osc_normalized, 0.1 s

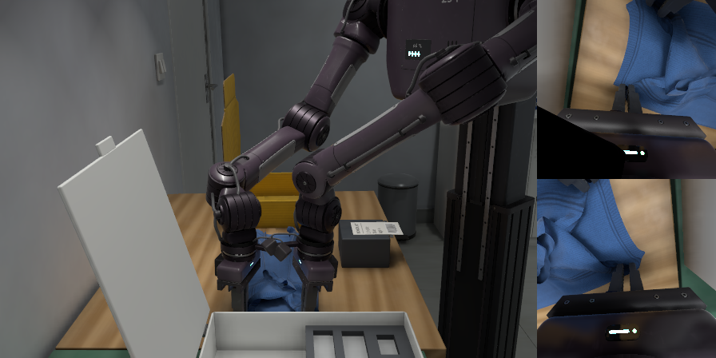R 535 -110 17, 3 -2 -100, 80 59 1, 10. L 433 -31 16, 8 -7 -99, -40 -92 3, 4. Base. Camera 993 646 554, -55 -78 -29, -81 59 -3

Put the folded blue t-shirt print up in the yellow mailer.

[-0.004, -0.004, 0.003, -0.002, -0.003, -0.001, 0.91, -0.002, -0.007, 0.000, 0.000, 0.000, 0.000, 0.92, 0.000, 0.000, 0.000]
